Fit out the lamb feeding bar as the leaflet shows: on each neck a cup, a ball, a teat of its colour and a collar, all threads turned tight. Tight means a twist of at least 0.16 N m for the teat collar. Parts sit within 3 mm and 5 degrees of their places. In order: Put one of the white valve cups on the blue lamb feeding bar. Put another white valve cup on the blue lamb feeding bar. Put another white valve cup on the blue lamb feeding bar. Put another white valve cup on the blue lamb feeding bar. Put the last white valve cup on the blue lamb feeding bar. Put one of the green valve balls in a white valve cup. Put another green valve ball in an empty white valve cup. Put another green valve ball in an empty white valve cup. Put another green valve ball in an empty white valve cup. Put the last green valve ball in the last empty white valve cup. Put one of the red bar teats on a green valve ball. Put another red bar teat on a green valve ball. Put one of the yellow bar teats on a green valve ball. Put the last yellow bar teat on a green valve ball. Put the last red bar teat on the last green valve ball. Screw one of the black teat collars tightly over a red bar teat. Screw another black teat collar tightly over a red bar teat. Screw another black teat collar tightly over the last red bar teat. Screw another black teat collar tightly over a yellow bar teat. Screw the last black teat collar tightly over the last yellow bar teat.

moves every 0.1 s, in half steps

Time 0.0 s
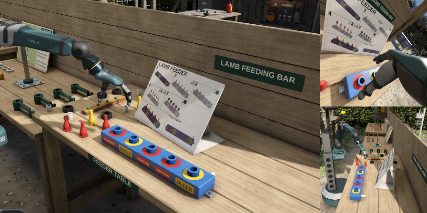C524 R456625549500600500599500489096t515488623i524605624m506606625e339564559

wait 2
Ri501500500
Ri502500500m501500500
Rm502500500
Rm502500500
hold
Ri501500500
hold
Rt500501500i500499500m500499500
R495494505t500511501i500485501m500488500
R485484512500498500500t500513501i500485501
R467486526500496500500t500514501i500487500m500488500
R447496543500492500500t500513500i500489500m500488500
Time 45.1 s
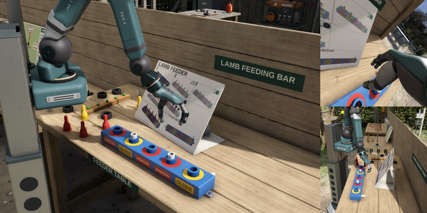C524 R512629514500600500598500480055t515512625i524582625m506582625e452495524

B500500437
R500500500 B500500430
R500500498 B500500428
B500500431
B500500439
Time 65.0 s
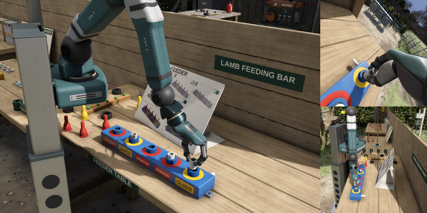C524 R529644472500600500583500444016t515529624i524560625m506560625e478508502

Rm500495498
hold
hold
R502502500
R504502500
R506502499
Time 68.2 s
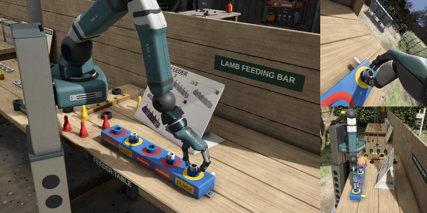C524 R530648472500600500583500444037t515521624i524573625m507573625e481512500

R499460524500494500500
R500456546500490500500
R499450571500486500500
R499444587500482500500
R498442597500480500500
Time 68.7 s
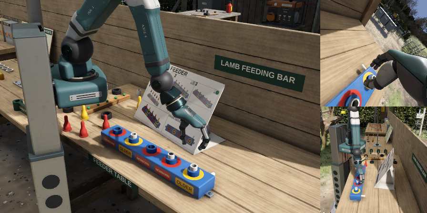C524 R529634488500600500589500455044t515517624i524576625m507577625e474501511

R498444601500478500500
R499446603500476502500
R497446603502476502500
R497448605502474500500
R495448607502474500500
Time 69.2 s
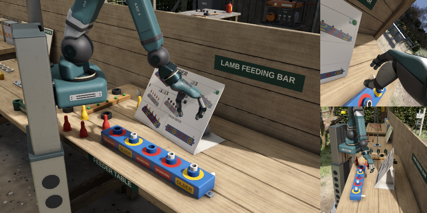C524 R528620514500600499597500476044t515517624i524576625m507577625e461490527

R493450608502472500500
R491452610502472500500
R489456610502470502500
R487456610502470502500
R484458613502470500500
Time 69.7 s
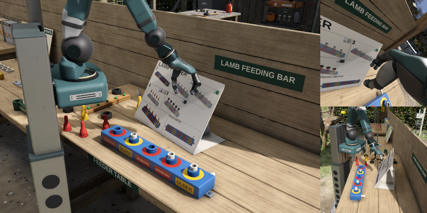C524 R525608541500600499600500502044t515517624i524576625m507577625e445484536

R480462613502468500500
R478464614500468500500
R476466614502468502500
R474468614502468502500
R472468614502468500500
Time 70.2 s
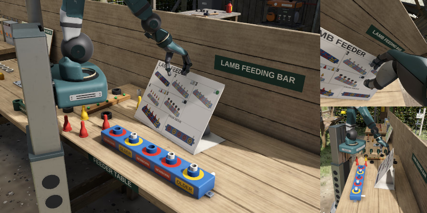C524 R518599569500600499595500531044t515517624i524576625m507577625e434483538

R470468615502468500500
R468470615502468500500
R468474617502468502500
R466478617502468502500
R464486617502470502500
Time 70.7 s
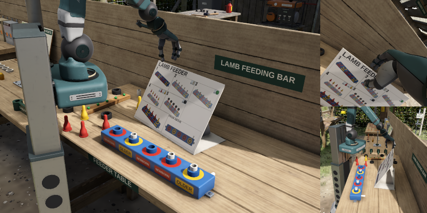C524 R510592597500600499582500557044t515517624i524576625m507577625e432483540

R462494616502470500500
R460506614502472500500
R458516614502474502500
R455526610500474502500
R453536607500474500500
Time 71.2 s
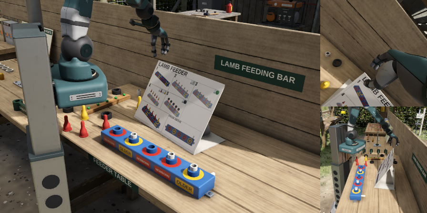C524 R500595625500600499565501576044t515517624i524576625m507577625e439484550

R452544603502476500500
R454552598502480500500
R453560592502482500500
R452566588502482500500
R454570584502482500500
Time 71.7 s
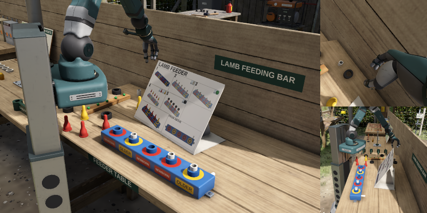C524 R489610649500600499550500587044t515517624i524576625m507577625e447491569

R456574582502484500500
R457580576502486500500
R458586572500488500500
R462590565500488500500
R467594558502490500500
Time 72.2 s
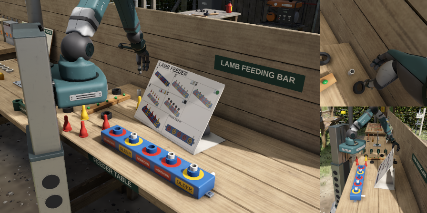C524 R478632667500600499539501592044t515517624i524576625m507577625e450506590

R472594550502492500500
R477592539502494500500
R483580526502496500500
R490566515
R495548507
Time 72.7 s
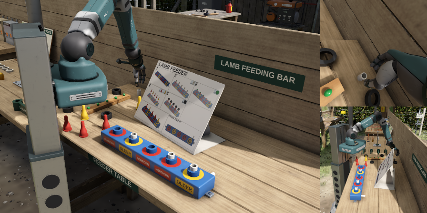C524 R474653675500600500535500594044t515517624i524576625m507577625e452523604

R498530502
R498516500500500500500
R500504500
hold
hold
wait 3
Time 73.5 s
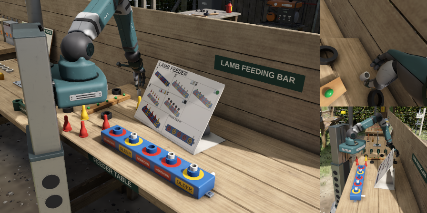C524 R474655675500600500535500594044t515517624i524576625m507577625e452526606

R500516498t500505500i500495500m499495500
R498532498
R498534500t500505500i500495500
R500524500t500504500i500495500m500496500
R500514498t500504500i500495500m500496500
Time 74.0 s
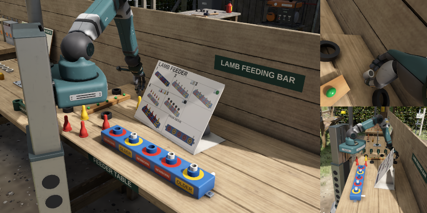C524 R473661675500600500535500594034t516522624i524571625m506572625e453531608

Rt500504500i500495500m500496500
R500500500t500504500i500495500m500496500
Rt500504500i500495500m500496500
Rt499504500i500495500m500496500
Rt499504500i500495500m500496500
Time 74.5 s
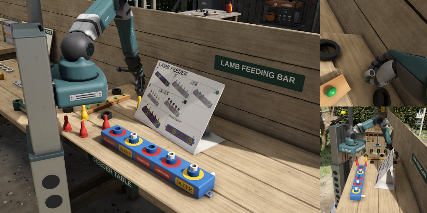C524 R474662675500600500535500594021t515528624i524563626m506565625e453531609

Rt500499500i500499500m500496500
Rt500499500m500496501
Rm500495500
Rt500502500i500498500m501500500
Rt501508498i499496499m500499498
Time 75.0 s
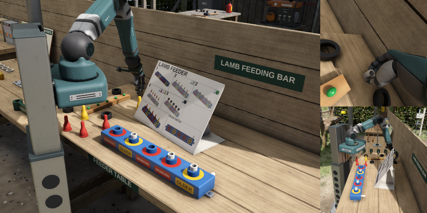C524 R474662675500600500535500594019t515527625i524561626m506560626e453531609

Rt501512497i499494498m500497498
hold
Rt501509498
R500496500
R500480498
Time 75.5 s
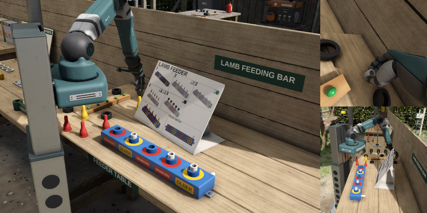C524 R474662675500600500535500594016t515529624i524560625m506561625e453531608

R500460496
R496440486
R493430479
R491432477
R493444479t501511497m500495498
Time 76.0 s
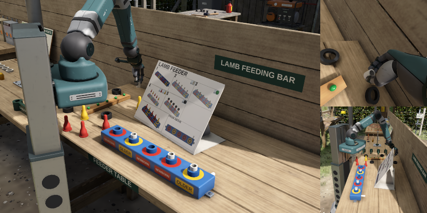C524 R472647671500600500535500594016t515529624i524560625m506561625e451518601

R494466485t501510498m500496499
R497482488t501509498
hold
R500498498
hold
hold
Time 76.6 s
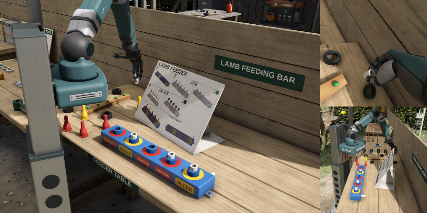C524 R471642669500600500535500594016t515529624i524560625m507561625e450514598

B498500501
B490500501
B480500502
B469500503
B459500504
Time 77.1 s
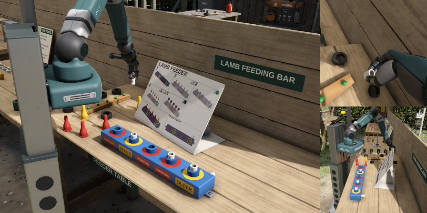C524 R463642666500600500534500594016t515529624i524560625m507561625e442514595

B451500505
B444500506
B439500506
B434500507
B432500508
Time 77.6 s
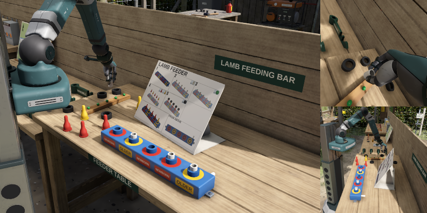C524 R433642655500600500532500595016t515529624i524560625m507561625e413514584

B431499508
B433499508
B436500506
B441500505
B446500506
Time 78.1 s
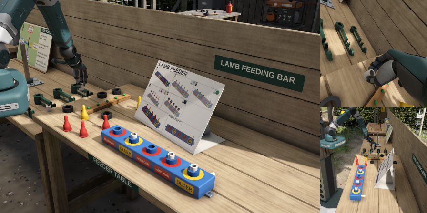C524 R398642642500600500530500596016t515529624i524560625m507561625e379514570

B455500506
B464500504
B474500504
B484500502
hold
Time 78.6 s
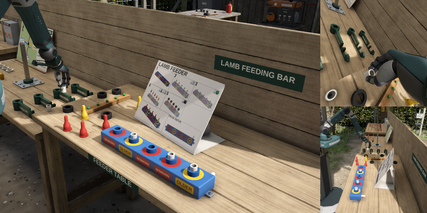C524 R379642635500600500528500596016t515529624i524560625m507561625e363514563

hold
hold
Ri499496499m499495498
hold
hold
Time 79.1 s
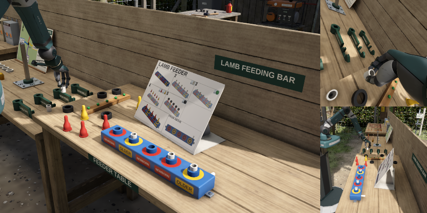C524 R379642635500600500528500596016t515529624i524561625m506560625e362514563

hold
R505480493500502500500
R514462482500504500500
R534452462500510500500
R553456439500514500500
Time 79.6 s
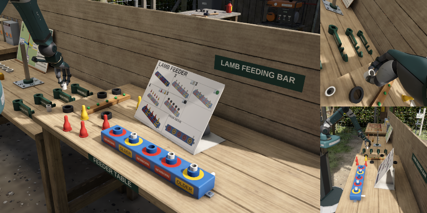C524 R383636631500600500531500595016t515529624i524561626m506560625e363508558

R569464423500518500500
R574476416498522500500t501511497i499494498m500495497
R578484416498524500500t501512497
R580490416500524500500t501513496m500494497
R580494414500524500500
